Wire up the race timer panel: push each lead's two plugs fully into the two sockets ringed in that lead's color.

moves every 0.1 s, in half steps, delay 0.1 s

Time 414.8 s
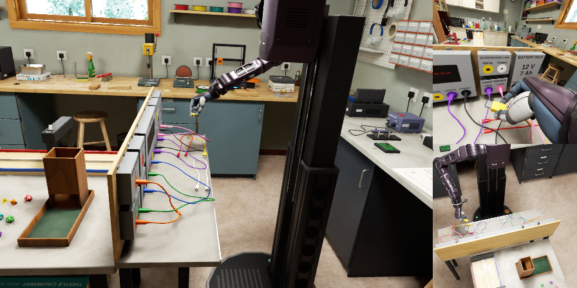C522 R481602594472583452414500551006t513526606i514551606m506538555r492535549l482535544e571535623

Re523530465
hold
Re508512488
hold
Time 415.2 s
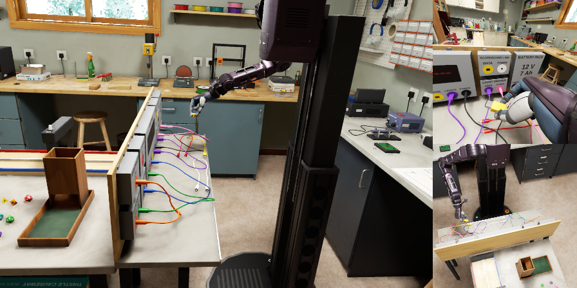C522 R481602594472583452414500551006t513526606i514551606m506538555r492535549l482535544e575541617

hold
hold
R496500496500506500500
R490500494501516499500
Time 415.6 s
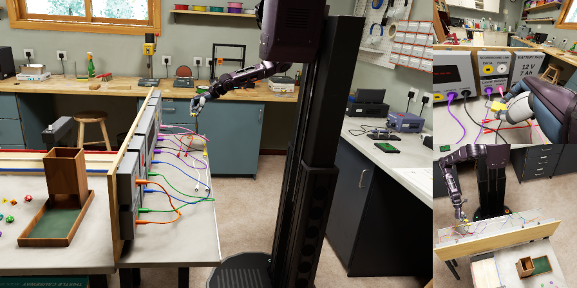C522 R481602594472583452414500551006t513526606i514551606m506538555r492535549l482535544e575542616

R481498491503526497500
R477498487503534497500
R474500487503538497500
R474500487503540497500
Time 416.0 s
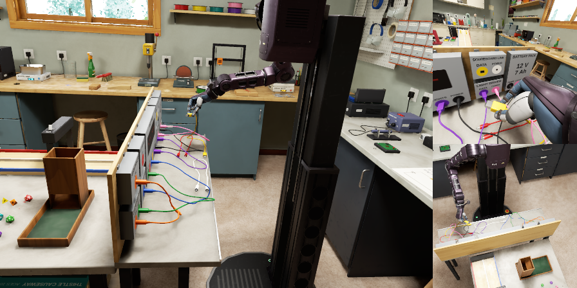C522 R478602593465584459425501566006t512526606i514551606m506538555r492535549l482535544e577551605

R472502489503540497500
R471502488504540496500
R471502488502540494500e460536427
R472500486501538496500t502512496i501488496e456526447
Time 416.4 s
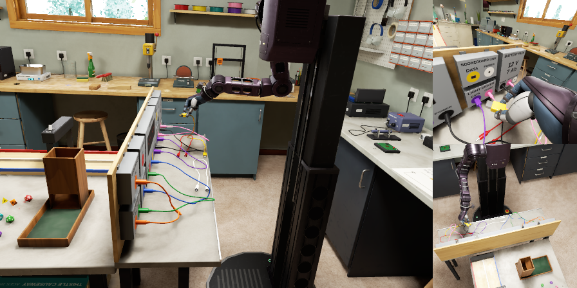C522 R472602592457586472446501584006t512526606i514551606m506538555r492536549l482535544e573562586

R471500488503538497500t502511497i501490497m500500499e454522459
R471502488504538496500e448522456
R470500489504540496500e442520448
R468500488504540496500e438516440
